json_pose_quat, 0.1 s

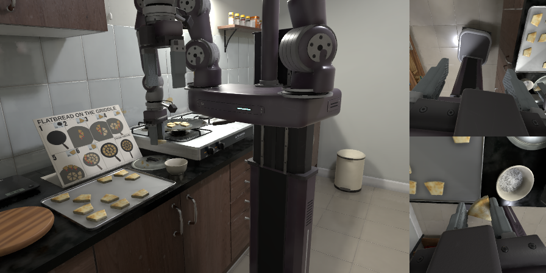R 151 -366 174, 1 0 -100, -91 -42 -1, 39. L 350 6 425, 0 0 -100, 0 -100 0, 94. Base. Camera 709 532 464, -64 -72 -26, -74 67 -4
{"right": {"position": [0.151, -0.366, 0.174], "rotation": [0.004, -0.842, 0.539, -0.002], "gripper": 0.039}, "left": {"position": [0.350, 0.006, 0.425], "rotation": [0.001, -1.000, 0.000, 0.001], "gripper": 0.094}, "base": [0.000, 0.000, 0.000]}

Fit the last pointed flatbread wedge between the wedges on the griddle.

{"right": {"position": [0.126, -0.387, 0.186], "rotation": [-0.001, -0.882, 0.471, 0.001], "gripper": 0.035}, "left": {"position": [0.350, 0.005, 0.425], "rotation": [0.000, -1.000, 0.000, 0.000]}}
